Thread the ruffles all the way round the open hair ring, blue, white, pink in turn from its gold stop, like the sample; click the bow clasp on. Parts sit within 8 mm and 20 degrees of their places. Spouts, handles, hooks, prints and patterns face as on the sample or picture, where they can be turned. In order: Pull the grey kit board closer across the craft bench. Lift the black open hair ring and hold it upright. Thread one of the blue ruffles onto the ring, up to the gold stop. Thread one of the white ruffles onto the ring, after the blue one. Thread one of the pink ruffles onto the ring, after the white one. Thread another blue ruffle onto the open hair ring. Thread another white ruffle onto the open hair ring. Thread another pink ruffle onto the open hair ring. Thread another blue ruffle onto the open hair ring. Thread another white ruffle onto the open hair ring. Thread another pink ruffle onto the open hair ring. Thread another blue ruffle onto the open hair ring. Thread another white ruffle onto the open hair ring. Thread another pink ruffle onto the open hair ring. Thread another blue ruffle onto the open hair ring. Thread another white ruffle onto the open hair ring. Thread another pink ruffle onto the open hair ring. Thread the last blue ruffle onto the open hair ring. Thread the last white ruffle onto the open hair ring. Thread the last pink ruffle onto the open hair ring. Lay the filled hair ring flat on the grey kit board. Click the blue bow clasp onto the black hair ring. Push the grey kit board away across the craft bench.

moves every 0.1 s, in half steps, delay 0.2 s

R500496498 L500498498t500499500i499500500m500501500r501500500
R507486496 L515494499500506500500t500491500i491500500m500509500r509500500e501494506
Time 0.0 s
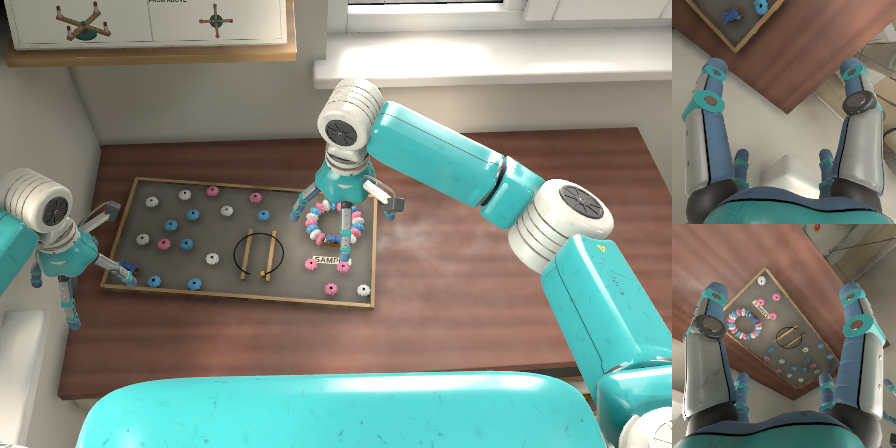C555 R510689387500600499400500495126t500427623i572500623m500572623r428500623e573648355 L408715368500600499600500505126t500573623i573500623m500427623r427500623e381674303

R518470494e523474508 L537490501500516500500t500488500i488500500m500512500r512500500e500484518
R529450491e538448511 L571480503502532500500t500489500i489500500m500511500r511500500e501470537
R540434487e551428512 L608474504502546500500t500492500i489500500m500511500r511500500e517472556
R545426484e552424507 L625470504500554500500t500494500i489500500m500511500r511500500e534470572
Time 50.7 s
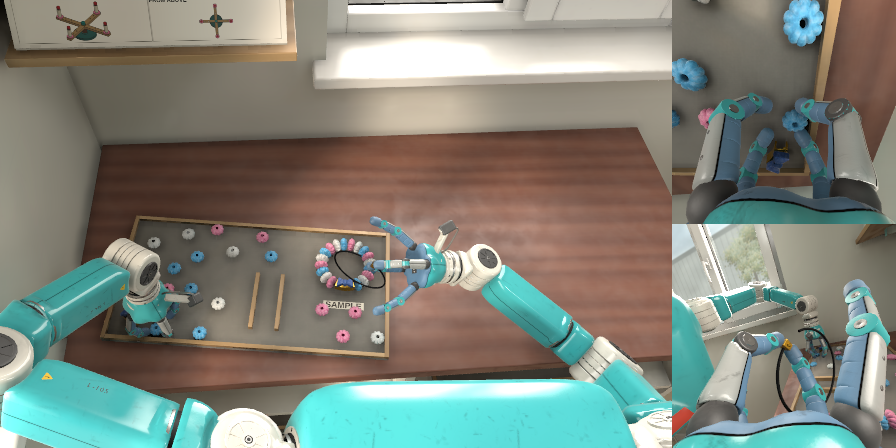C555 R526720384409465478459583537006t500491622i575500622m500510623r425500622e631755354 L426765375500600500567500426035t500524623i524500623m500476623r475500623e404677315

L501498512t500492497i489500496
L501498516t500496498i495500498m500504498r506500498
L501498516t500497499i499500500m500501500r504500499
L499496511t500499500i501500501m500499501r502500500
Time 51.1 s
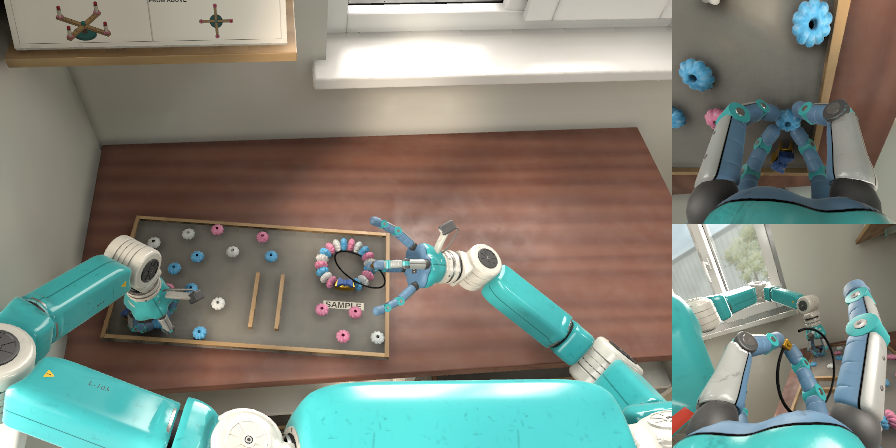C555 R526720384409465478459583537006t500491622i575500622m500510623r425500622e631755354 L427765378500600500567500426021t500520622i514500620m500486620r481500622e405677317

L500496504t500501500i502500501m500498501r499500500
Lt500502500i504500501m500496501r498500500
L500498500t500503499i505500500m500495500r497500499
Lt500503500i505500500m500495500r497500499
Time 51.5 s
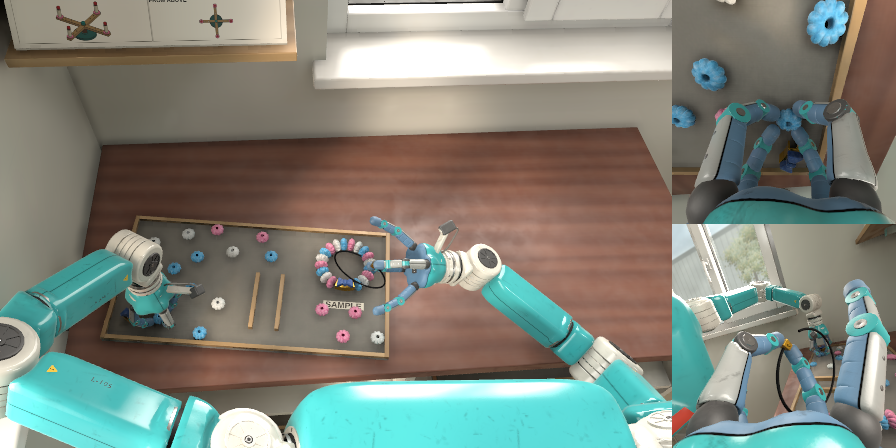C555 R526720384409465478459583537006t500491622i575500622m500510623r425500622e631755354 L427765379500600500567500426024t500522622i515500620m500484620r479500622e405678318

Li503500500m500497500r498500500
Lt500502501i505500502m500495502r497500501
Rt500506497m500490494 L500498496t500502501i506500502m500495502r497500501
L501498489m500495502
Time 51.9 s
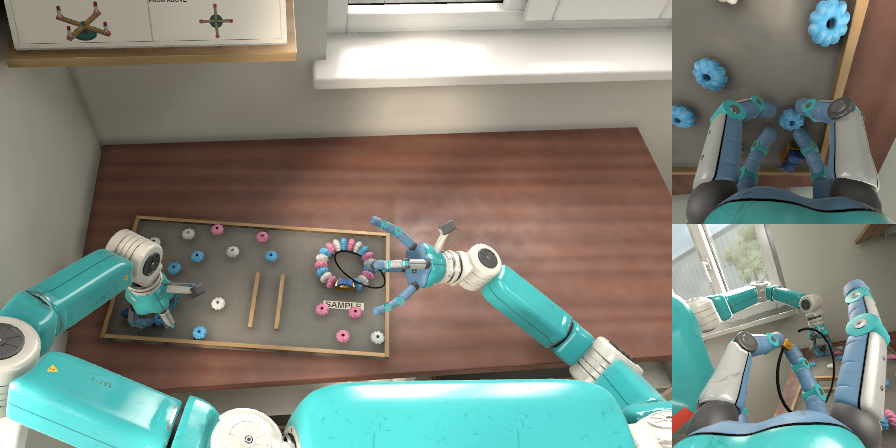C555 R526720384409465478459583537006t500491622i575500622m500510623r425500622e631755354 L427765380500600500567500426032t500525622i520500621m500479621r476500622e405678319

L502500486t500496500i498500501m500502501r503500500
L501500489t500493501i495500501m500505501r506500501
L500500496t500496499i495500499m500506499r505500499
Lt500494498i492500497m500508497r508500497
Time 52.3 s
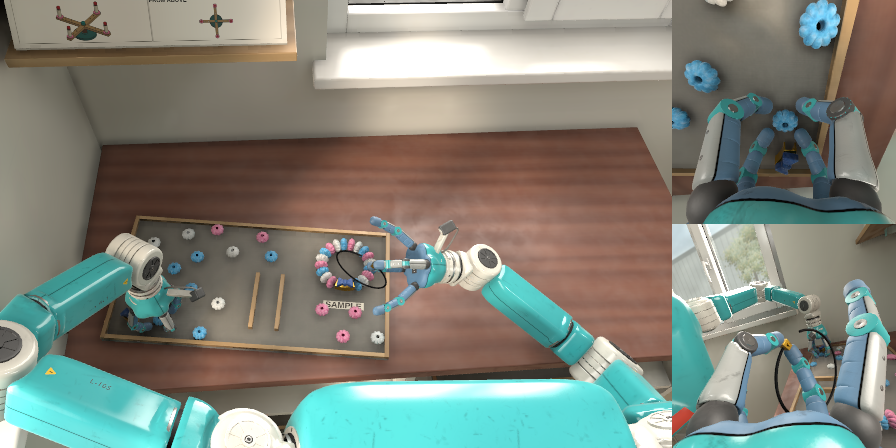C555 R526720384409465478459583537006t500491623i575500622m500510622r425500622e631755354 L427765378500600500567500426032t500523623i523500623m500477623r477500623e405678317

Lt500494498i492500497m500508497r508500497
hold
hold
hold
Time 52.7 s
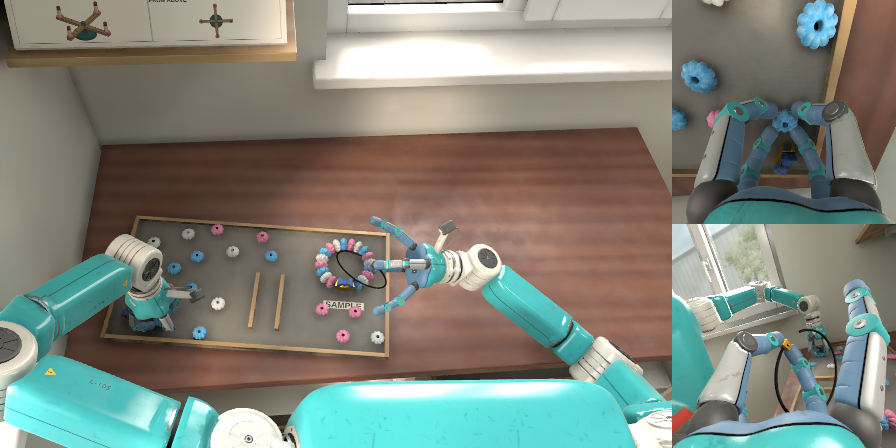C555 R526720384409465478459583537006t500491623i575500622m500510622r425500622e631755354 L427766377500600500567500426023t500519622i518500621m500483622r482500622e405678317

L498494499498500499500
L498472499497502492500
L506446501496504480500
L532420506493508464500
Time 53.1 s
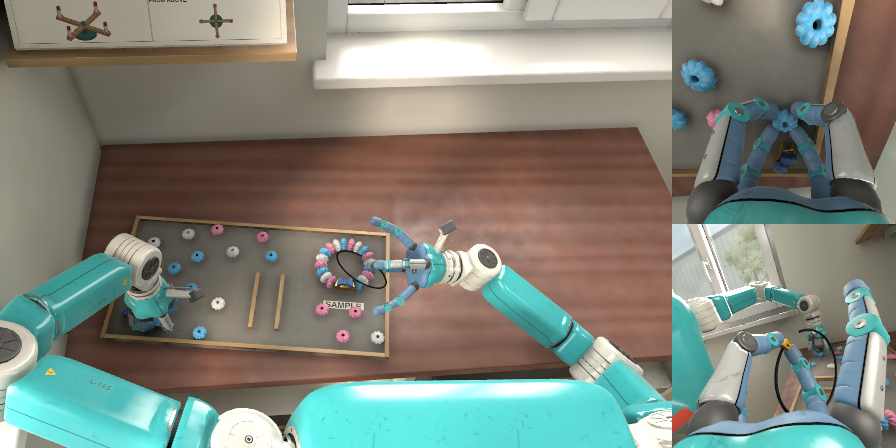C555 R526720384409465478459583537006t500491623i575500622m500510622r425500622e631755354 L427763378503600499567497425023t500519623i518500622m500483622r482500622e405677316

L562408513487512452500
L587412522486514449500
L603424526486514449500
L612430525487512448500e517502554
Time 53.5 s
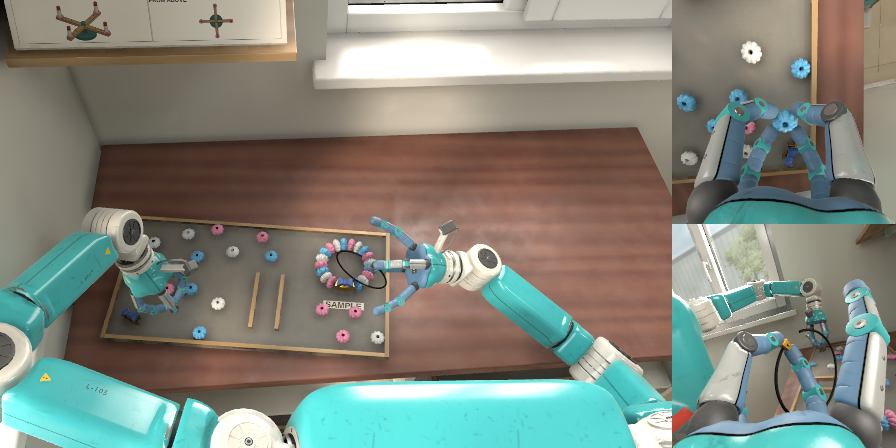C555 R526720384409465478459583537006t500491623i575500622m500510622r425500622e631755354 L436748380529595491558475422023t500519623i518500622m500483622r482500622e405675316

L612432525487512448500e520506558
L612432525488512450500e523508559
Rm500491496 L612432525488512450500
L614432526488512450500
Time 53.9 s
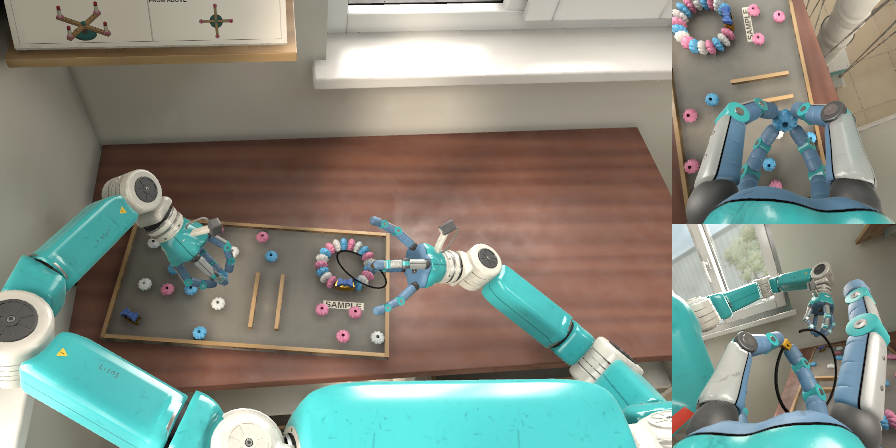C555 R526720384409465478459583537006t500491623i575500622m500510622r425500622e631755354 L464731386564574477533447422023t500519623i518500622m500483622r482500622e410676330

L612434525486514449500
L613432523487514448500e540530567
L614436520487512448500e545528565
L619450504487512448500
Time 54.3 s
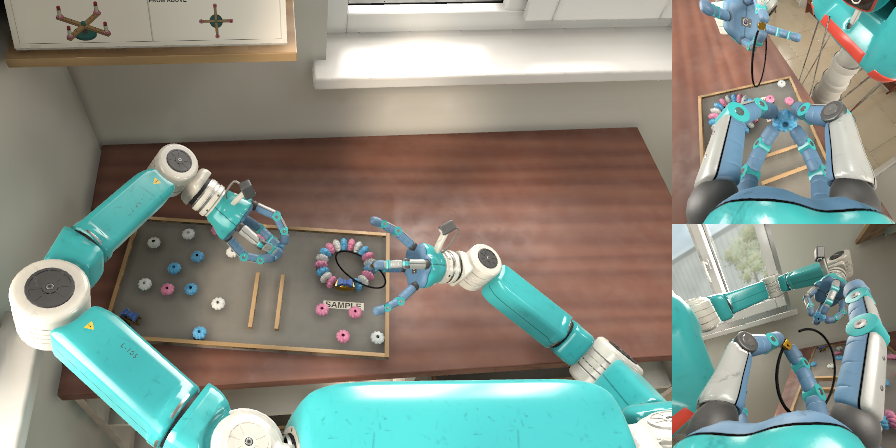C555 R526720384409465478459583537006t500491623i575500622m500510623r425500622e631755354 L486718391581547465506434426023t500519623i518500622m500483622r482500622e415680341

L619470487486512449500
L600496469488510455500
L578518465492508465500
L545530475496504480500e516540514
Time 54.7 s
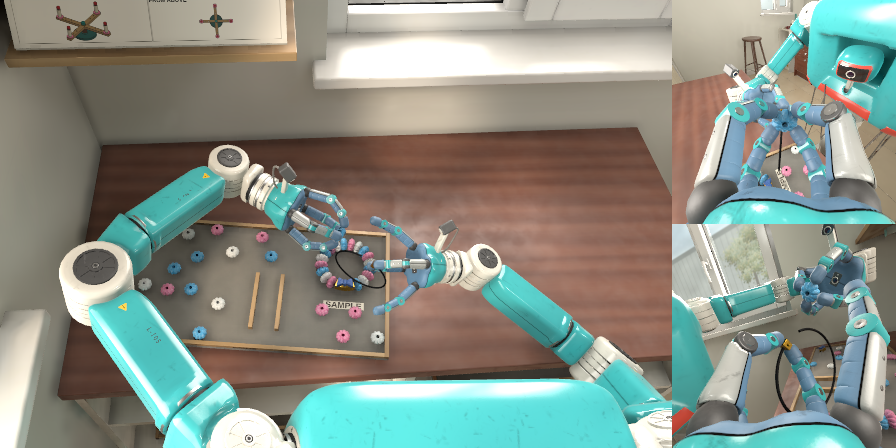C555 R526720384409465478459583537006t500491623i575500622m500510623r425500622e631755354 L513709390588506453470431434023t500519623i518500622m500483622r482500622e426693356

L521532488
L506520496
hold
hold
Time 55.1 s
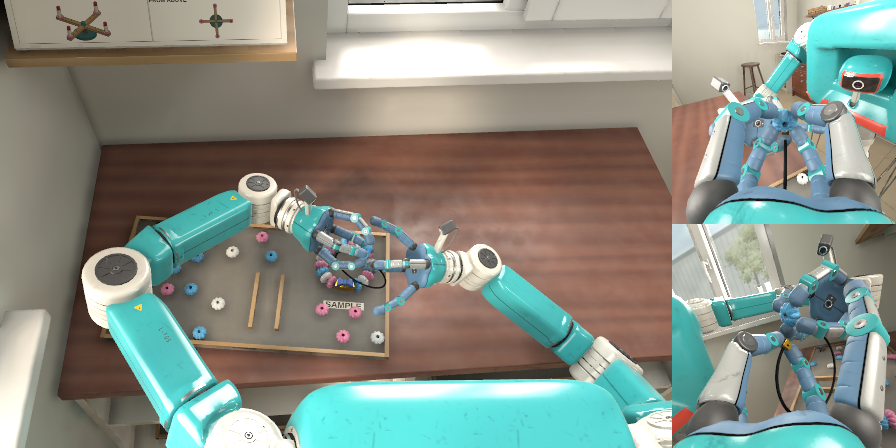C555 R526720384409465478459583537006t500491623i575500622m500510623r425500622e631755354 L520714387588497452463432436023t500519623i518500622m500483622r482500622e428699358

hold
hold
L502506496502502501500
L502516496
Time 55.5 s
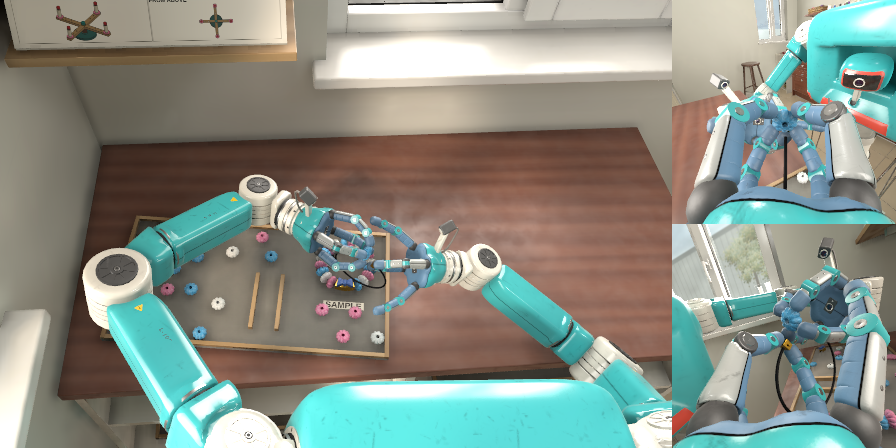C555 R526720384409465478459583537006t500491623i575500622m500510623r425500622e631755354 L520715387588497452463432436023t500519623i518500622m500483622r482500622e428699358

L501516498502502501500
L500510500503500503500
L498504499
L496500498
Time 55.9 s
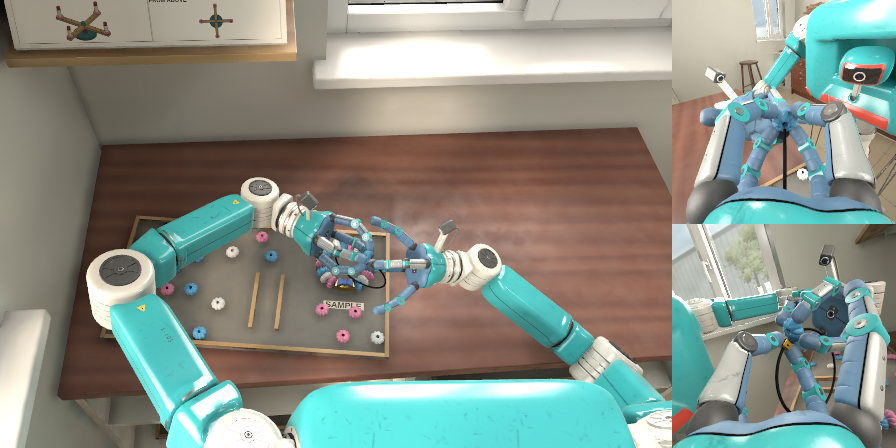C555 R526720384409465478459583537006t500491623i575500622m500510623r425500622e631755354 L520718387587499451463433436023t500519623i518500622m500483622r482500622e429701358

L496498500
L495498502499500497500
L492498503498502495500
L489498504495502491500
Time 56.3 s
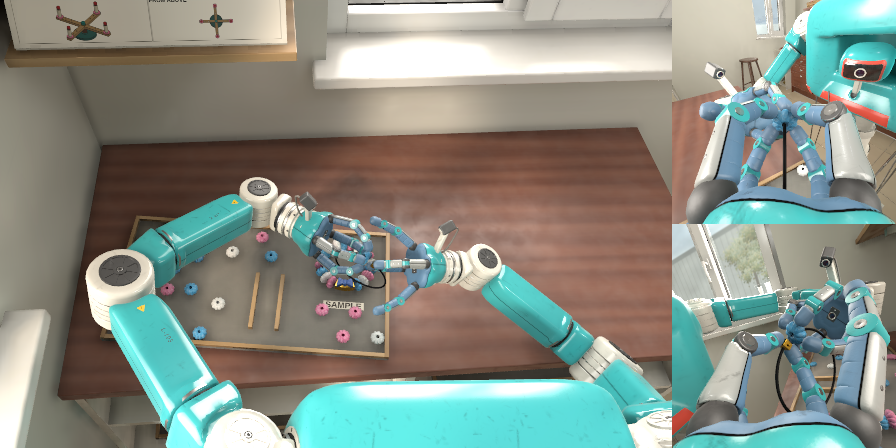C555 R526720384409465478459583537006t500491623i575500622m500510623r425500622e631755354 L519719387587499451463433436023t500519623i518500622m500483622r482500622e429701358

L489500506491500485500
L489502506489502482500
L489504506488502479500t500496498i496500499m500503499
L489502506487502476500
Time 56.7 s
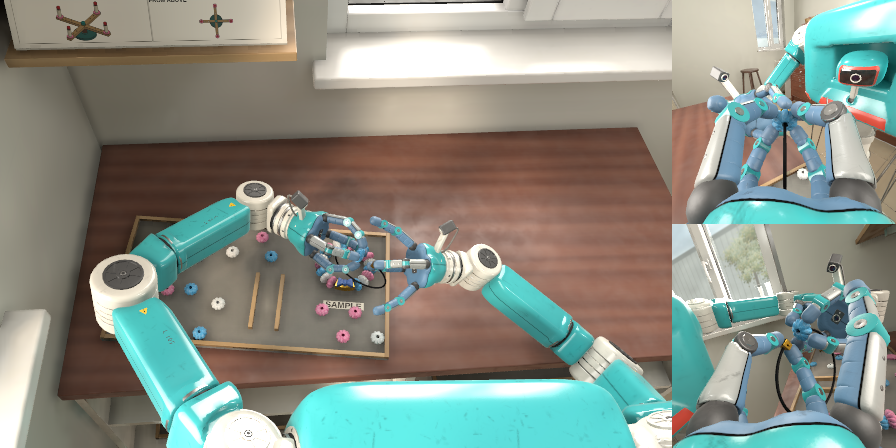C555 R526720384409465478459583537006t500491623i575500622m500510623r425500622e631755354 L517719389586488450456433440023t500519623i518500622m500483622r482500622e430706358

L490504502490500480500
L493502501493500486500
hold
L500498500499500497500
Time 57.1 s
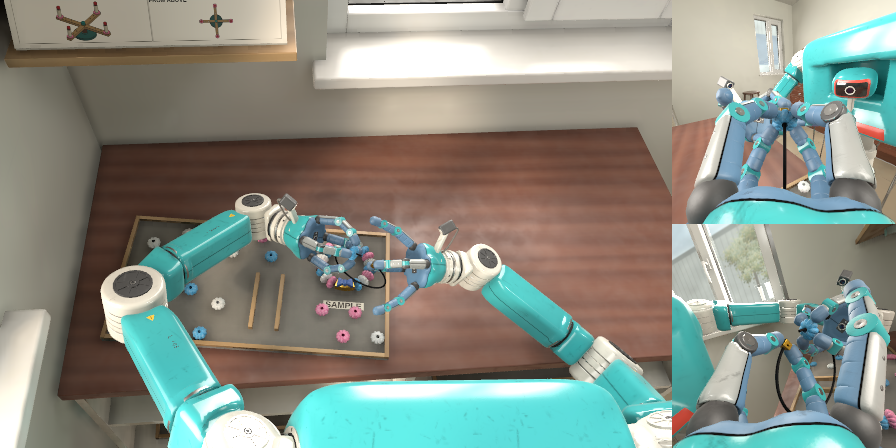C555 R526720384409465478459583537006t500491623i575500622m500510623r425500622e631755354 L514720390583473451447436445023t500519622i518500622m500483622r482500622e431712358

hold
hold
Lt500497499i497500499m500503499r504500499
L499498497t500499500i499500500m500501500r501500500
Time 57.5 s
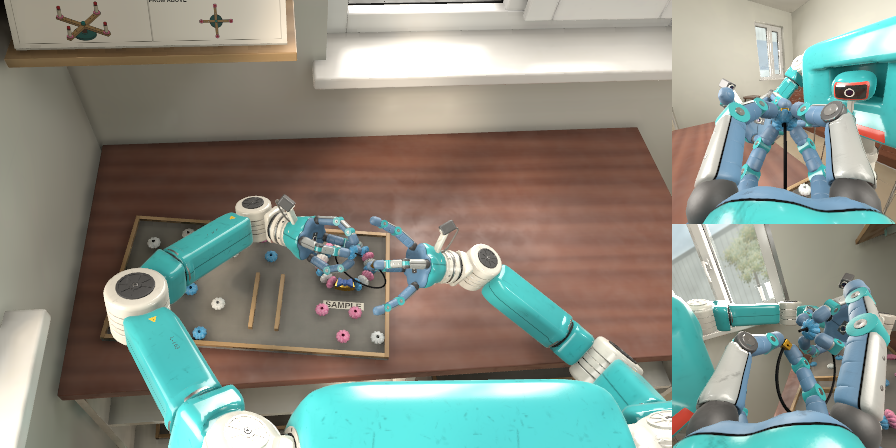C555 R526720384409465478459583537006t500491623i575500622m500510623r425500622e631755354 L514720390582470452445437446023t500519622i518500622m500483622r482500622e432714358

Lt500501500i501500500m500499500r499500500
L497498501t500502500i502500500m500498500r498500500
L486500507e503494503
L471504515501500503500
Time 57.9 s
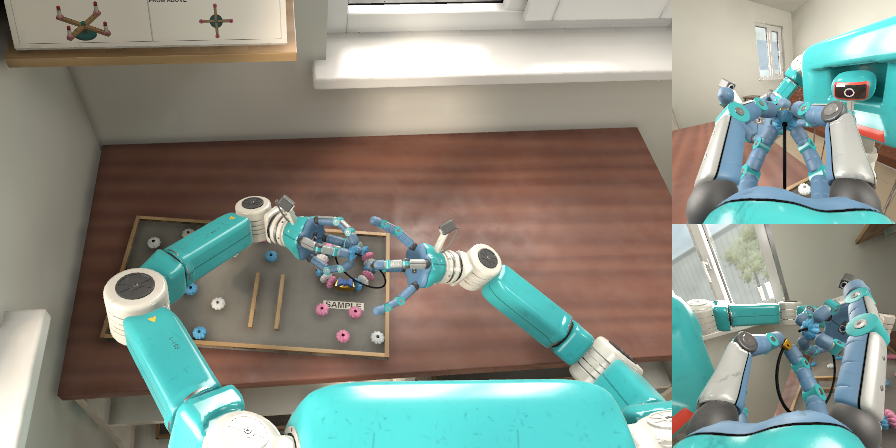C555 R526720384409465478459583537006t500491623i575500622m500510623r425500622e631755354 L514720390582470452445437446025t500520623i519500622m500481622r480500622e432714358

L447506528504500511500t500501500i502500500m500498500
L427508539510498520500t500502500i503500500m500497500r498500500
L404512541516496536500i503500501m500497501r498500501
L388518536519492549500r498500501e478444494
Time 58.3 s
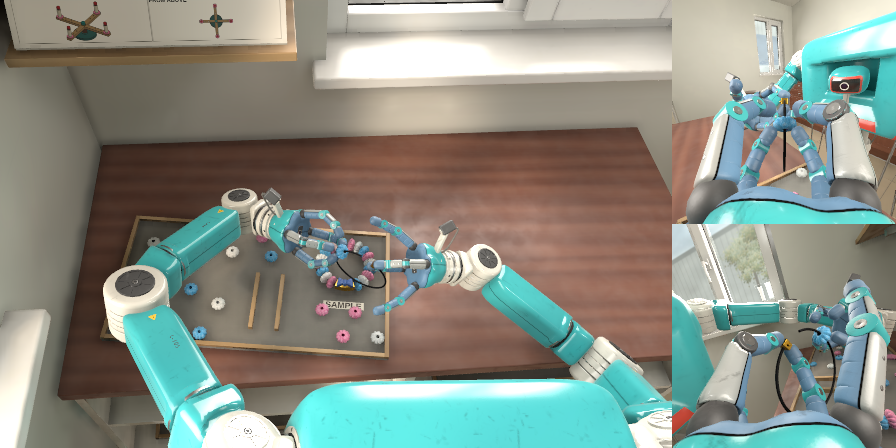C555 R526720384409465478459583537006t500491623i575500622m500510623r425500622e631755354 L506722395584476451449435444028t500521623i520500622m500480622r479500622e432712358

L382524531518488557500e476440491
L381526529518488561500e481442489
L382526527520488562500
L382526527520488562500
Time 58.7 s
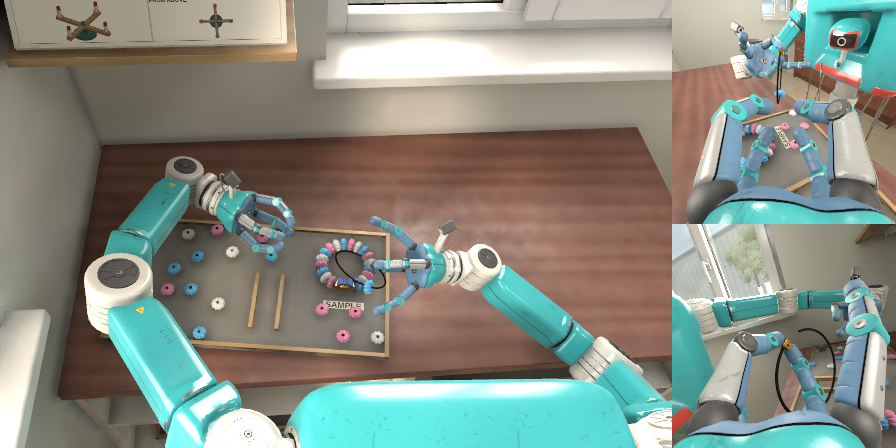C555 R526720384409465478459583537006t500491623i575500622m500510623r425500622e631755354 L478729404588521457483429431032t500523623i523500623m500477623r478500623e427699357

L384528528520488562500
L384530528519486564500
L384530526519486564500
L386532527520488562500
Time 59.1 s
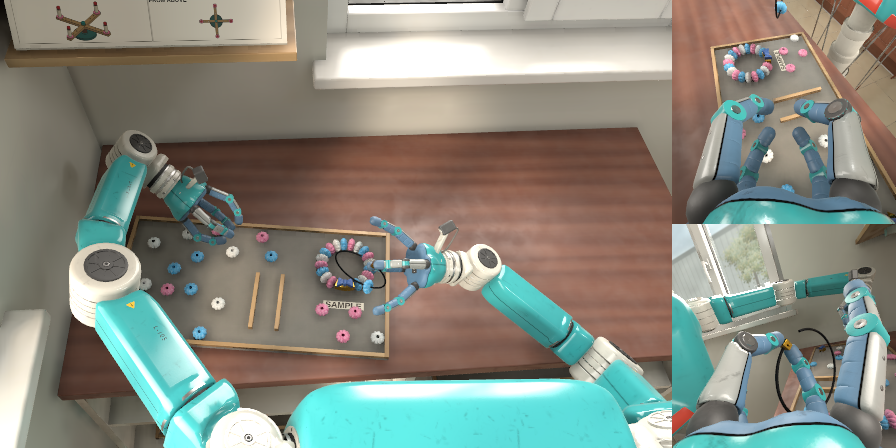C555 R526720384409465478459583537006t500491623i575500622m500510623r425500622e631755354 L452737411571564471522441422032t500523623i523500623m500477623r477500623e425690355

L397536527520488562500e497470492
L409540524520488562500r499500500
L420544520520488562500
L429544520517488559500
